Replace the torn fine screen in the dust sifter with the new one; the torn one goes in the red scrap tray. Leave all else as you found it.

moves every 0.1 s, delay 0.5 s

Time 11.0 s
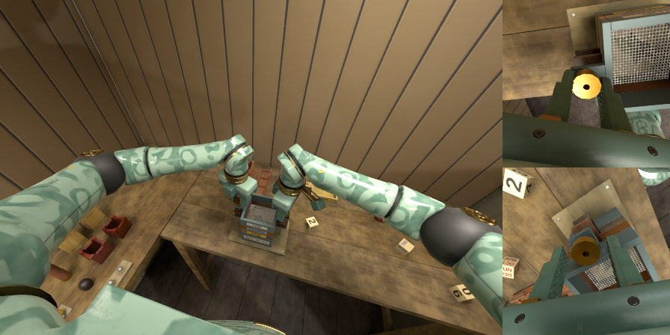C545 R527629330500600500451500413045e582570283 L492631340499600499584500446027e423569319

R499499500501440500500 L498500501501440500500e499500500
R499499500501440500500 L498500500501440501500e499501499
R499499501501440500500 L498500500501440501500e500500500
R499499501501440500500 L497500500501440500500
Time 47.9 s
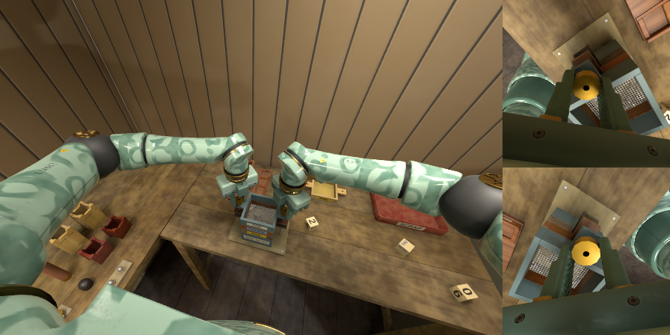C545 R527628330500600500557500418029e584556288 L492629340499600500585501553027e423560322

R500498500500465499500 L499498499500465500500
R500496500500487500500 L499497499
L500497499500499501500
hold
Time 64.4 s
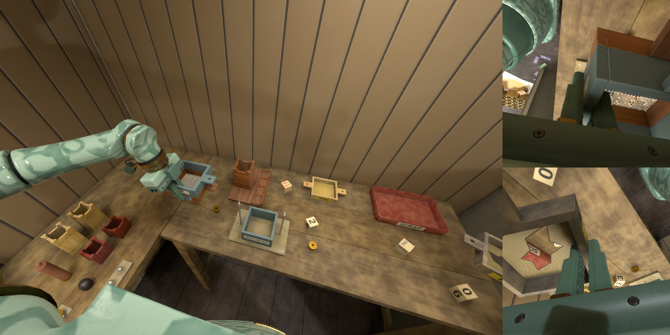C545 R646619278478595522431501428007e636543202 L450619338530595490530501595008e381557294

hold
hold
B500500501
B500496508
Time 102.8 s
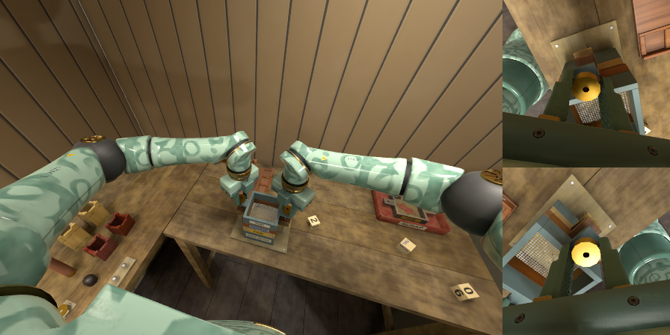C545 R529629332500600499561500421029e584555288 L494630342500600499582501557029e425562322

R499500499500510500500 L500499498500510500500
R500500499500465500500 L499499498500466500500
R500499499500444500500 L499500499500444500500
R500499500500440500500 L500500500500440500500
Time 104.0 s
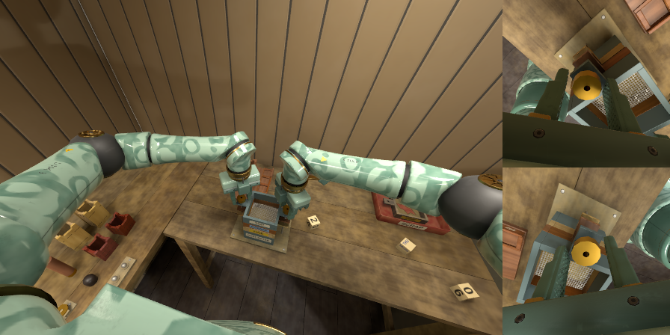C545 R529629332500600500546500411040e584555288 L494630341500600499591500541040e425561323

R500499499500490500500e500502500 L500500499500490500500
R500499500500535500500 L500500499500535500500
R499499500500556500500 L500500499500556500500
R499499500500561500500 L500500499500560500493
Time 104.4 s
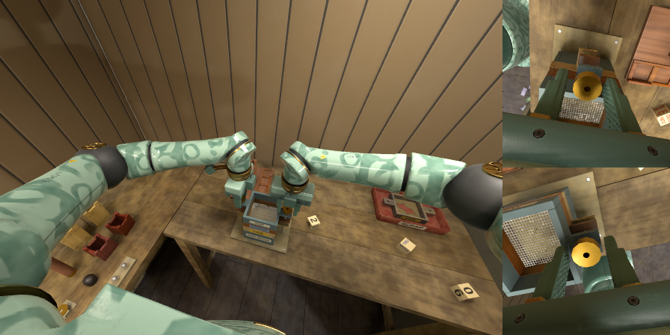C545 R529629332500600500598500481040e583550289 L494630341500600499524501597040e425567320

R500499500500561500493 L500500499500560500504
R500500500501561500504 L500499498500560500500
R500500499501560500500 L500499498500559500500
R500500499500560500500 L500499498500560500500
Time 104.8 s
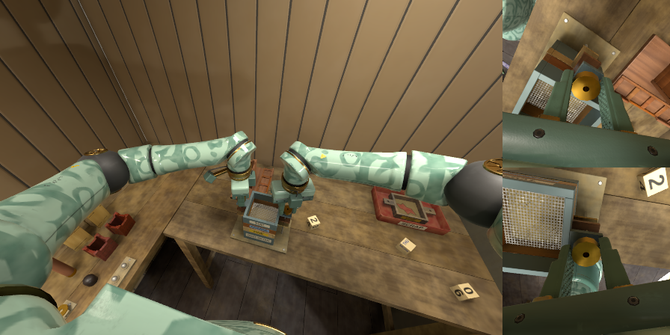C545 R529629332500600500600500499029e583550289 L494630342500600499507501600029e425568320

R500500499500560500500 L500499498501560500500
R499500499500559500500 L500499498501559500500
R499500499500559500500 L500499498500559500500
R499500499500555500500 L500499498500555500500
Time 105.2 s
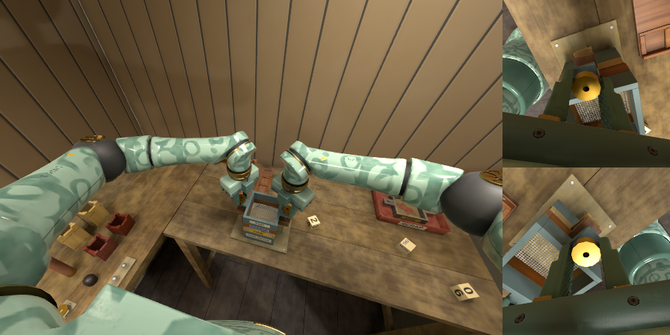C545 R529629332500600500561500421029e584555288 L494630342500600499582501557029e425562322

R499500499500535500500 L500499498500535500500
L500499498500513500500
R499500498500502500500
hold
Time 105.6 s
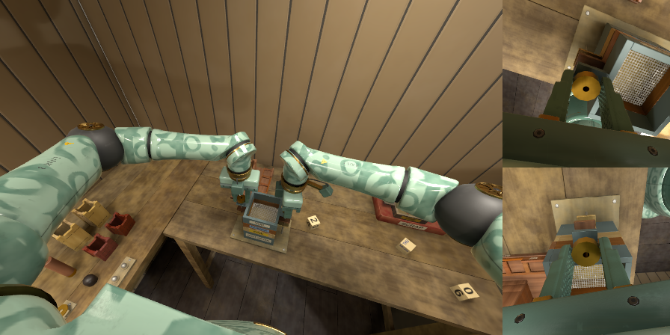C545 R529629332500600500476500403029e584560286 L494630342500600500596500471029e426556324

hold
R499500499500475500511 L500499499499475500511
R500500499500450500500 L499499499499450500500
R500499499500440501500 L499499499500440500500
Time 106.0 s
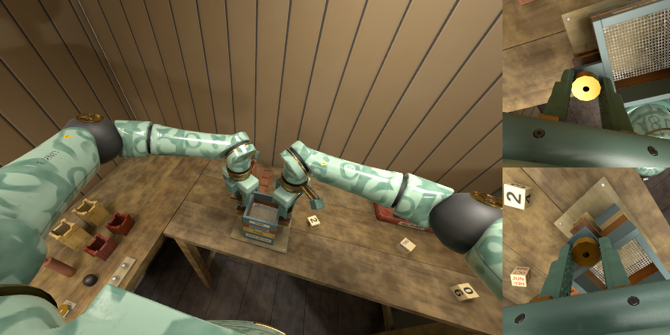C545 R529629332500600499430500429029e583563285 L494630342500600499567500426029e426553325

R500499499500440501500 L500500500500439500500
R501499500500441500500 L500500500500440500500
R500499500500440500500 L500500500500440500500
R500499500500440500500 L500500499500440500500
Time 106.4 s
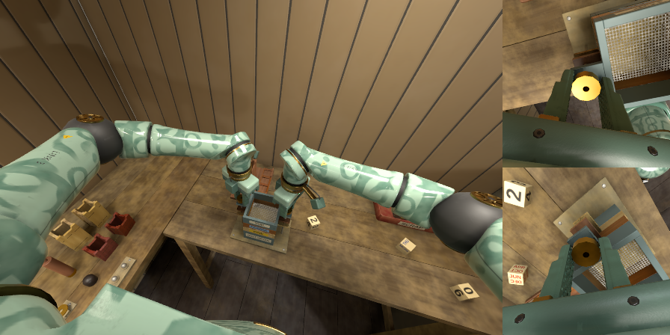C545 R529629332500600499440499420040e583562285 L494630342500600499577499436034e426554325

R500499499500440500500 L500500499500440500500
R500499499500441500500 L500500500500441501500
R500499500500441501500 L500500500500441501500
R500500500500440501500 L500500499500441500500
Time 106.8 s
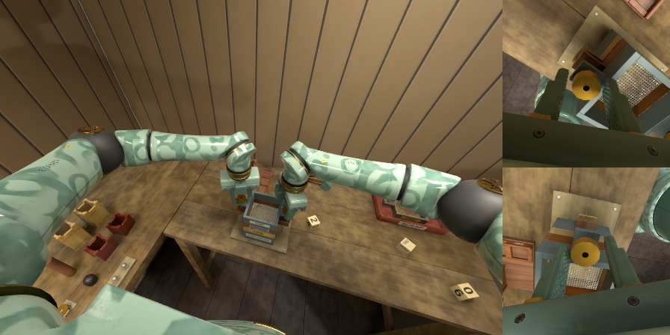C545 R529629332500600499525499403040e584557287 L494630342500600499598500521040e425559323

R500500500500449500483 L500500499500449500483
R500499499500490500500 L499499499500490500500
R500499500500535500500 L500499500500535500500
R500499499500556500500 L500499499500556500500
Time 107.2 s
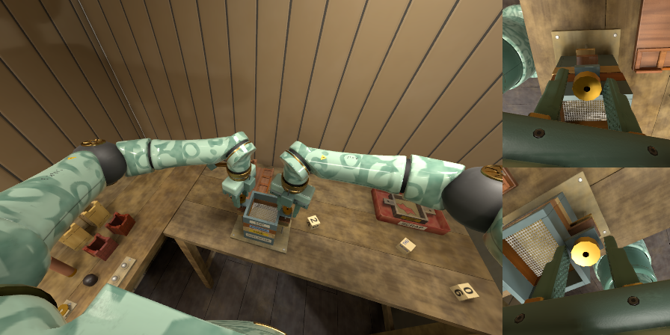C545 R529629332500600500591500460040e583552289 L494630342500600499545501589040e425565321

R500499499500560500500 L500499499500561500500
R500499499500560500493e502515497 L500499499500560500493
R500499499500560500504 L500499499500560500504
R500499499500560500500 L500499499500560500500
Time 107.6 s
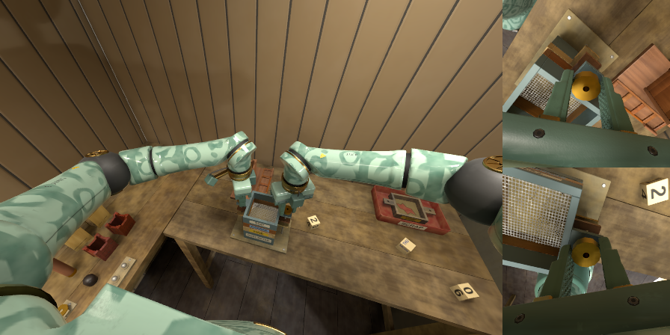C545 R529629332500600500599500517029e583549289 L494630342500600499487501599029e425570319

R500499499500560500500 L500499499501560500500
R500499499500559500500 L500499499501559500500
R499499499500560500500 L500499499500559500500
R499499499500560500500 L500499499500560500500
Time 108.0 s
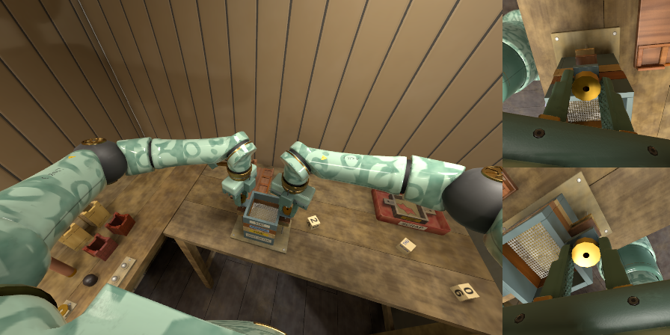C545 R529629332500600500577500436029e584554288 L494630341500600499568501574029e425563322

R499499499500551500511 L500499499500552499511
R499499499500509500500 L500499499500510499500
R500500499500465500500 L500499499500465500500
R500500500500445500500 L499499500500444500500
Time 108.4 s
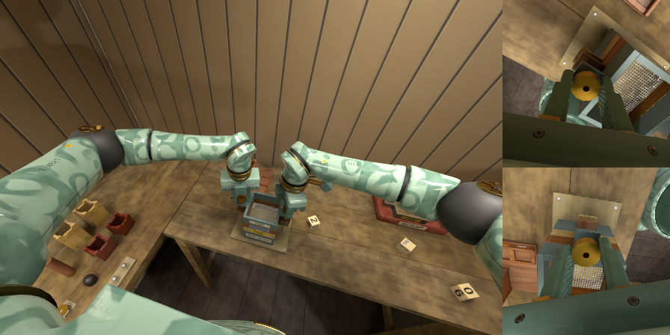C545 R529629332500600500498500400029e584559286 L494630341500600499600500493029e426557324

R500500500500441500500 L499500500500440500500
R500499499500440500500 L500500499500440500500
R500499499500440500500 L500500499500441500500
R500499499500440500500 L500500500500441500500
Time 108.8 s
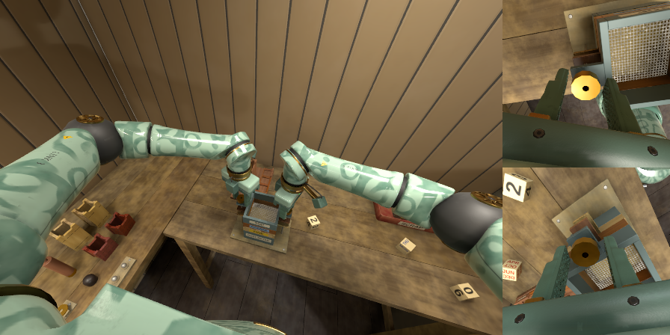C545 R529629332500600500443500418040e584563286 L494630341500600499579499439040e426554325

R500499499500440500500 L500500500500440500500
R500499500500440500500 L500500499499440500500
R501500500499441500500 L500500499499441500500
R501500499500441500500 L500500500500441501500
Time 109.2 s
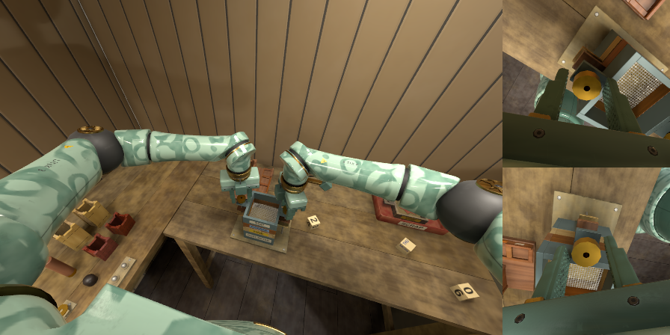C545 R529629332500600500525500403040e584557287 L494630341500600499598500521040e425559323

R500499500500449500483 L500500500500449501483
R500499500500490500500 L500499499500490500500
R500499500500535500500 L500499499500535500500
R500499500500556500500 L500499499500556500500
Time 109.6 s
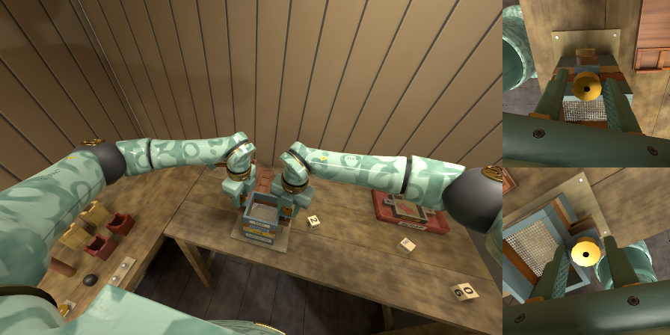C545 R529629332500600500592500460040e583552288 L494630341500600499545501589040e425565321

R500499500500560500500 L500499499500560500493
R500499500500560500494 L500499499500560500504
R500499500501560500500 L500499499500559499500
R500499500501560500500 L500499499500559499500
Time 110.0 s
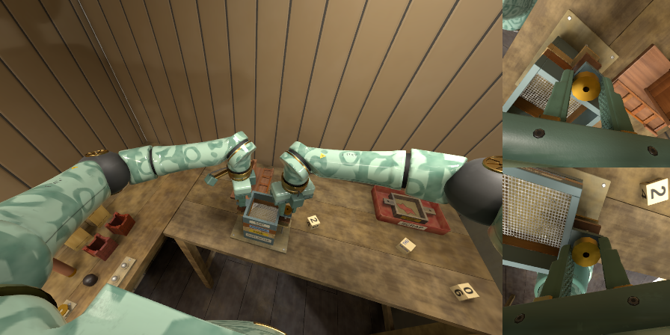C545 R529629332500600500598500517029e582549289 L494630342500600499488501599029e425569319

R500499499500560500500 L500499499501560500500
R500499499500559500500 L500499499501560500500
R500499499500559500500 L500498499500559500500
R500500499500560500500 L500498499500559500500
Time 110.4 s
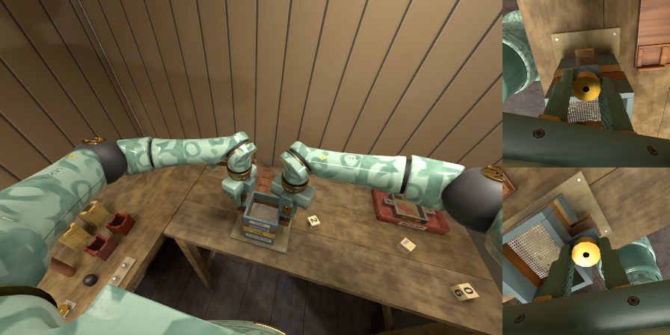C545 R529629332500600499577500436029e583553288 L494630342500600499568501574029e425563322

R500500499500556500500e499516495 L500498499501556499500
R500500499500534500500 L500498499500535499500
R499500499500512500500 L500498499500512500500
hold
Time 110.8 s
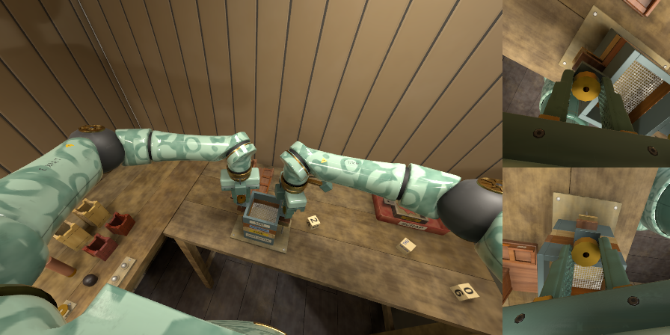C545 R529629332500600500498500400029e584558287 L494630342500600499600500493029e426557324

L500498499500500500500
R500500499500496500511 L500498499500496500511
R500500499500475500500 L500498499500475500500
R500499499500453500500 L499499499500453500500
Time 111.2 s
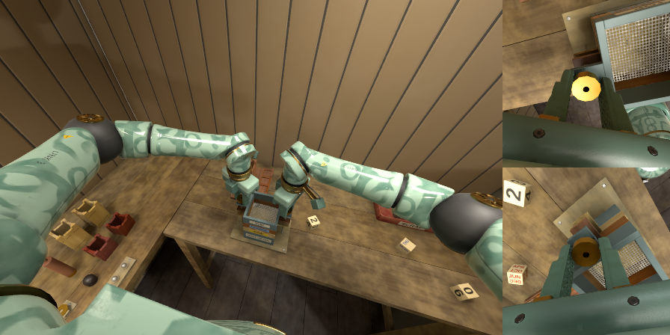C545 R529629332500600500431500428029e583564285 L494631342500600499569499427029e427553325

R500499499500442500500 L499500500500442500500
R500499499500441500500 L500500500499441500500
R500499500500440501500 L500500499499440500500
R500499500500440501500 L500500499500441501500
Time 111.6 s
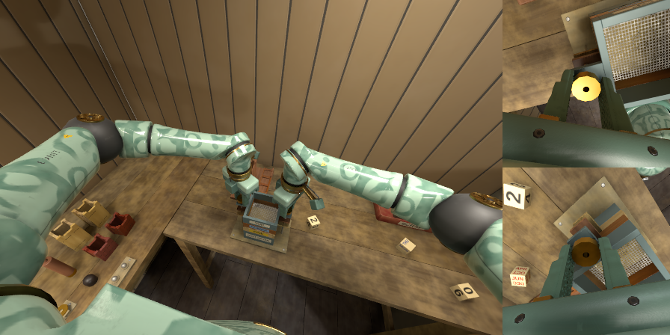C545 R529629332500600499431500427030e583563285 L494631342500600499569499428037e427553325

R500499500500440500500 L500500499500441501500
R500499499500441500500 L500500500500440500500
R500499500500441500500 L499500500500440500500
R500500499500440500500 L499500499500441500500
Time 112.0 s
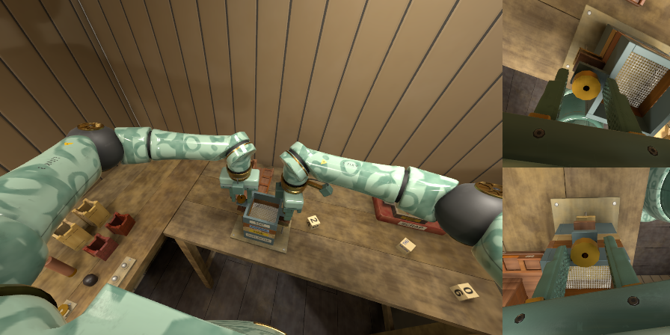C545 R529629332500600500503500400040e584558287 L494630342500600499600500498040e426558324

R500500499500441500500 L500500499500441500500
R500499500500449500483 L500500499500448500483
R500499500500490500500 L500500499500490500500
R500499500500535500500 L500500499500535500500
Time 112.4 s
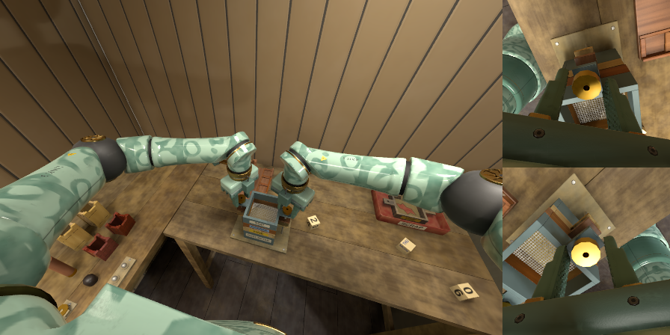C545 R529629332500600499586500450040e583552288 L494630342500600499554501584040e425565321

R500499500500556500500 L500500499500556500500
R500499500500560500500 L500499499500560500494
R500499500501560500500 L500499499500560500500
R500499500501560500500 L500499499501560500500
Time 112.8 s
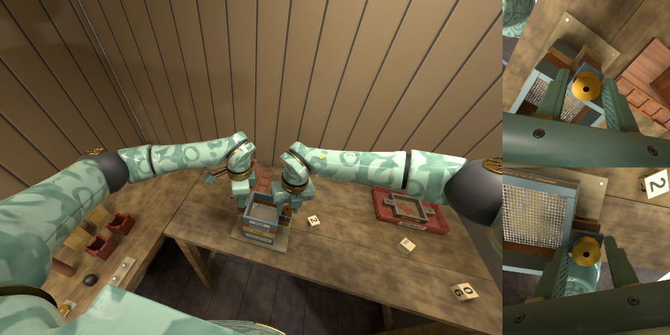C545 R529629332500600500598500521035e582549289 L494630342500600499484501599028e425570319

R500500500500560500500 L500499499501560500500
R500500499500560500500 L500499499501560500500
R500500499500560500500 L500499499500560500500
R500500499500560500500 L500499499500560500500
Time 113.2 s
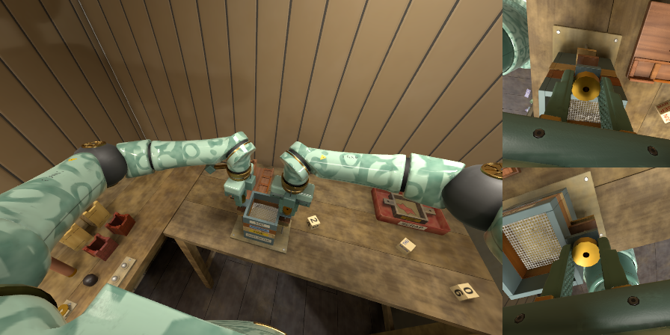C545 R529629332500600499589500455027e583552288 L494630342500600499549501587028e425565321

R500500499500560500500 L500499500501560500500
R500500499500551500513 L500499500501551500513
R500500499500510500500 L500499500500510500500
R500499499500465500500 L500499499500465500500
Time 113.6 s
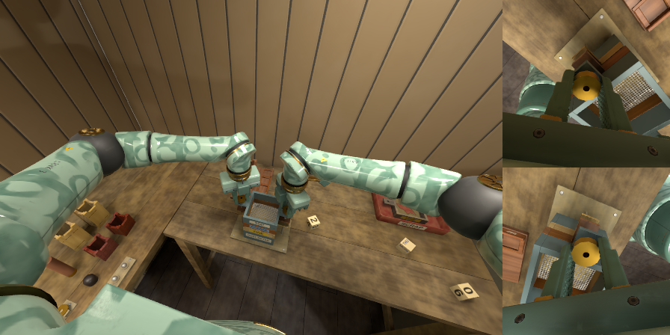C545 R529629332500600500520500402027e584557287 L494631342500600499599500516027e425559323

R499499499500444500500 L499500500500444500500
R499500499500440500500 L499500500500441500500
R500499500500440500500 L500500499500440500500
R501499500500441500500 L500500499500440500500
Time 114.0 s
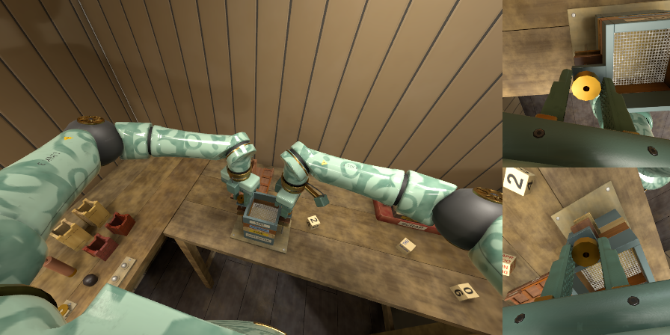C545 R529629332500600500440500420036e584562286 L494631342500600499577499436040e427553325

R500499499500441500500 L500499499500440500500
R500499499500440500500 L500499499500441501500
R500500499500440500500 L500500500499441501500
R500500500500440500500 L500500500500441500500
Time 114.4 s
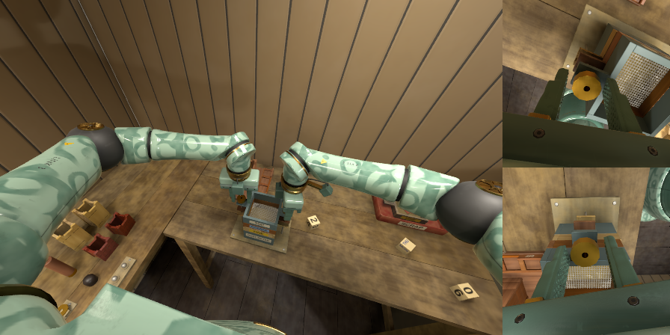C545 R529629332500600500504500400040e584558287 L494631342500600499600500498040e426557324

R500499500500441500500e498494502 L500500499500441500500
R500499500500449500483 L499500499500449500483
R500500499500490500500 L500500500500490500500
R500499499500535500500 L500499500500535500500
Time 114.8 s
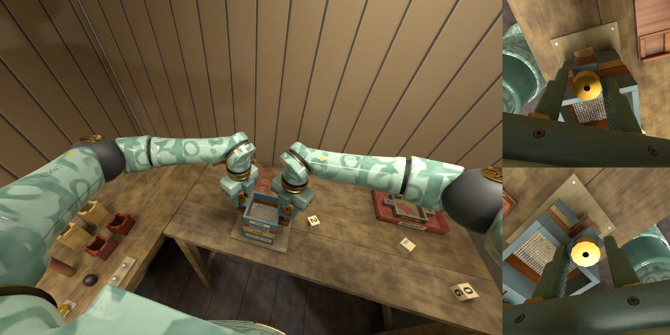C545 R529629332500600500580500440040e583552288 L494630342500600499564501577040e425563322

R500499499500556500500 L501499499500556500500
R500499499500560500495 L501499499501560500500
R500499500500561500500 L501499499500560500495
R500500500500560500500 L500499499500560500500
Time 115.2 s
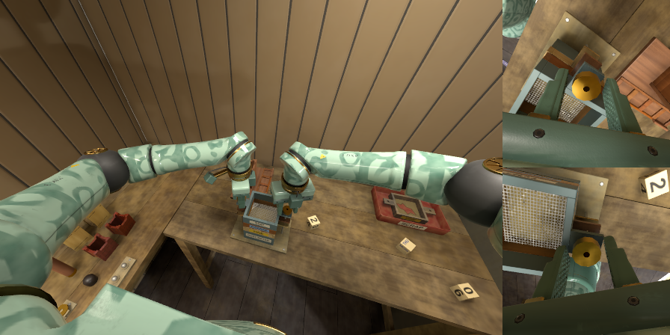C545 R529629332500600500598500521027e583549289 L494630342500600499484501599029e425569319

R500500500500559500500 L500499499500560499500
R500500499500560500500 L500499498500560500500
R500500499500560500500 L500499498501559500500
R500500499500560500500 L500499498500560500500
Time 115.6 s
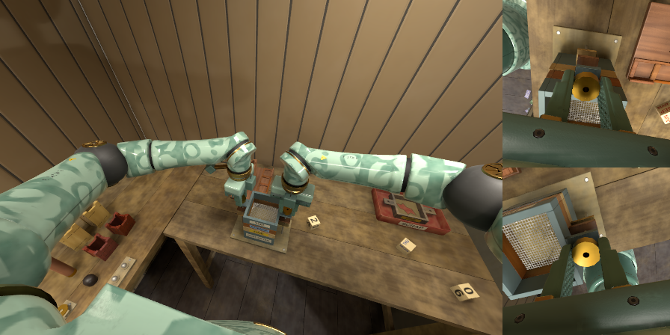C545 R530629331500600500590500456027e583552288 L494630342500600499549501587027e425564321

R500500499500560500500 L500499498500560500500
R500500499500556500500 L500499499500555500500
R500500499500534500500 L500499499500534500500
R500500499500512500500 L499499499500512500500
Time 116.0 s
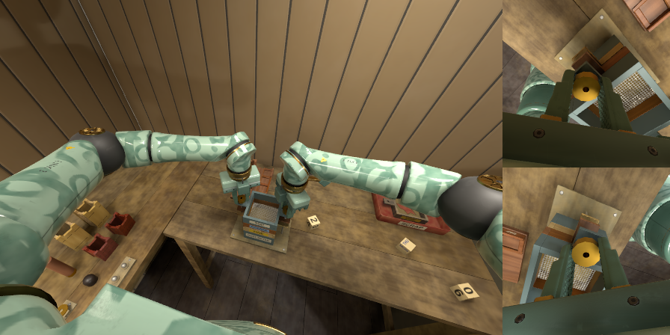C545 R529629332500600500521500402027e584557287 L494631342500600499599500516027e426558323

L499499499500502500500
hold
R500500499500495500513 L499499499500495500513
R500500499500475500500 L499499499500475500500
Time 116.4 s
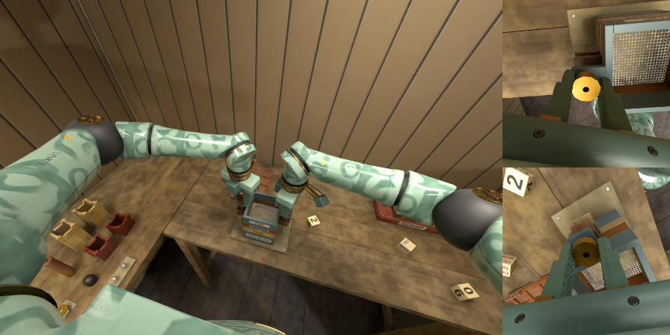C545 R529629332500600500438499422027e584562285 L494631342500600499575499434027e427553325

R500499499500453500500 L499499499500453500500
R499499499500443500500 L500499500500442500500
R500499499500441500500 L500500500500440500500
R500499500500440500500 L500500500500440500500
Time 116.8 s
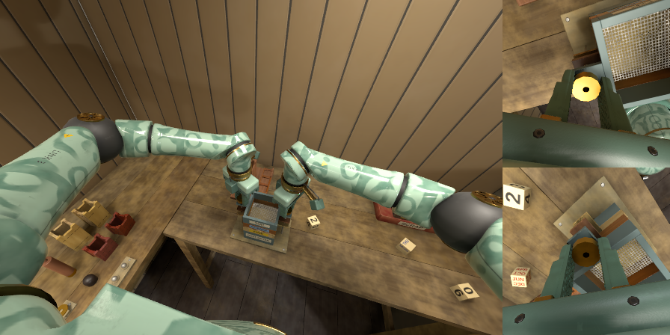C545 R529629332500600500430499429027e584563285 L494631342500600499567499426027e427552325

R500499500500440500500 L500500499500440500500
R500499499500440500500 L500500499500440500500
R500499499500441500500 L500500499499441500500
R500500500500441500500 L500500499499441500500
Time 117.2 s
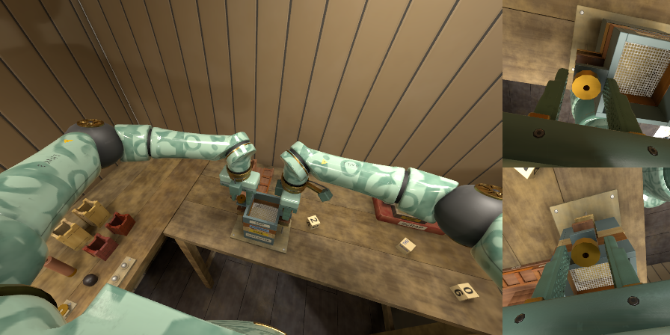C545 R529629332500600499481499402040e584559287 L494630342500600499597500476040e426556324

R500500500500440500500 L499500499500441501500
R500499499500440500500 L499500499500441501500
R501499499500449500483 L500500499500449500483
R501499500500490500500 L500499500500490500500
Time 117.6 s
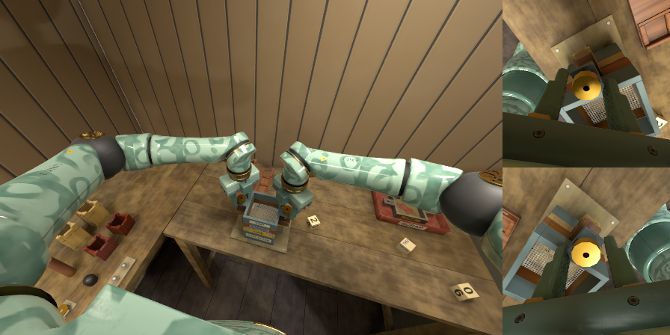C545 R529629332500600500573500432040e583553288 L494630342500600499572500570040e425563322

R500499500500535501500 L500499500500535500500
R500500500500556501500 L501499500500556500500
R500500500500560500500 L501499499500559500494
R500500500500560500494 L500499499501559500500
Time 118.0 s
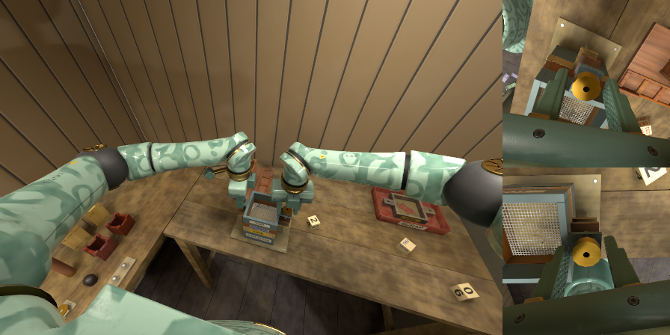C545 R529629332500600500600500504040e582549289 L494630342500600499502501600040e425568320

R500500500500560500500 L500499500500560499500
R500500500500559500500e502515496 L500499500500560500500
R500500500500560500500 L500499500501560500500
R500500499500560500500 L500499500501559500500
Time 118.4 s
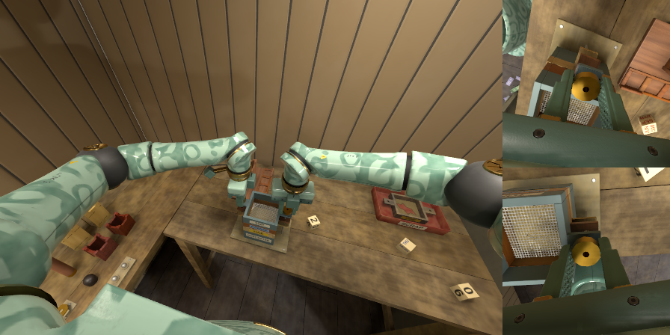C545 R529629332500600500597500476029e583550289 L494631342500600499529501596028e425566321

R500500499500559500500 L500499500501559499500
R500500499500559500500 L500498500501560499500
R500500499500552500511 L500498500501552500513
R499500499500510500500 L500498500500510500500
